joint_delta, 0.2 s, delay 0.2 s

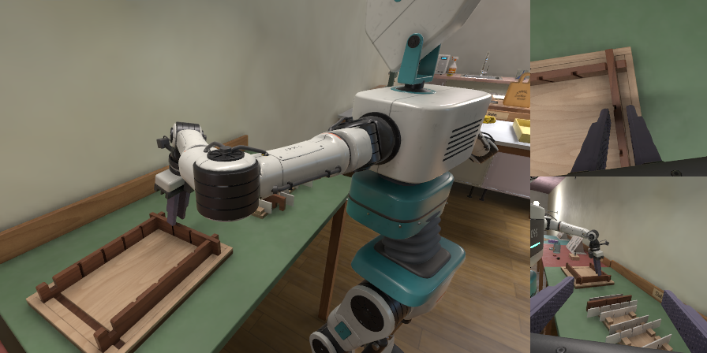R joints -19 56 44 123 -35 74 -55, 325 -237 325, 23 97 -7, 97 -23 3, 128. L joints 68 98 -72 114 -100 73 41, 393 511 87, 27 11 -96, 38 -93 0, 24. Torso joints 379. Base. Camera -266 721 538, 70 -56 -44, -61 -79 2

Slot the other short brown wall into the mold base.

L504424535553451560613503 B500500500
